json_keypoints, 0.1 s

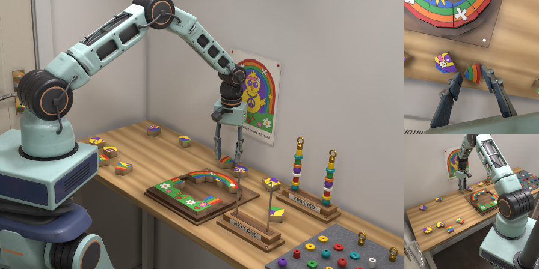R 535 -331 44, 6 0 -100, -2 100 0, 52. Base. Camera -1116 -807 848, 87 30 -39, 34 -94 4
{"arm": {"points": [528.6, -331.5, 164.2, 535.9, -366.7, 44.2, 534.5, -295.2, 44.5]}, "base": [0.0, 0.0, 0.000]}

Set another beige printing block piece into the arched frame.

{"arm": {"points": [529.2, -330.8, 156.1, 536.7, -366.1, 36.2, 535.3, -294.6, 36.4]}, "base": [-0.1, 0.2, 0.000]}
